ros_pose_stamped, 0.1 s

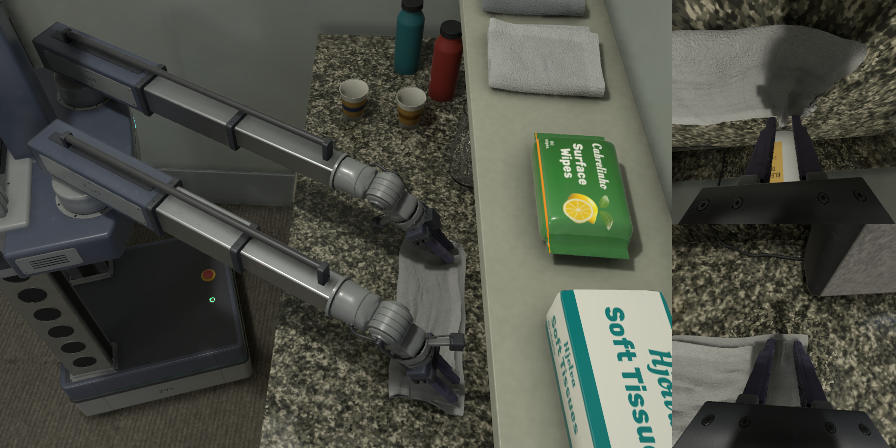R 677 -760 33, 48 -26 -84, -47 -88 0, 26. L 775 -470 43, 57 -20 -80, 33 95 0, 22. Camera 364 -1160 1174, 14 58 -80, 97 -25 -1
right_pose: {position: {x: 0.6773, y: -0.7595, z: 0.0330}, orientation: {x: 0.930, y: -0.231, z: 0.276, w: 0.070}}
right_gripper: {position: 0.0261}
left_pose: {position: {x: 0.7749, y: -0.4703, z: 0.0435}, orientation: {x: 0.157, y: 0.934, z: -0.053, w: 0.316}}
left_gripper: {position: 0.0220}

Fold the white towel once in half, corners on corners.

right_pose: {position: {x: 0.6710, y: -0.7565, z: 0.0520}, orientation: {x: 0.910, y: -0.226, z: 0.338, w: 0.085}}
left_pose: {position: {x: 0.7698, y: -0.4680, z: 0.0576}, orientation: {x: 0.154, y: 0.919, z: -0.060, w: 0.358}}
